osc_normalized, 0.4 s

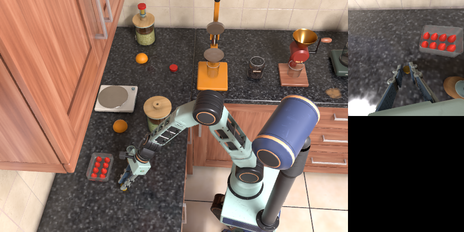R 544 118 51, 44 35 -83, 61 -79 0, 22. Base. Camera 66 735 1445, 21 -58 -78, -96 -29 -4

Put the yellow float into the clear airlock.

[0.040, -0.121, 0.419, 0.001, -0.003, -0.068, 0.73, 0.000, 0.000, 0.000]
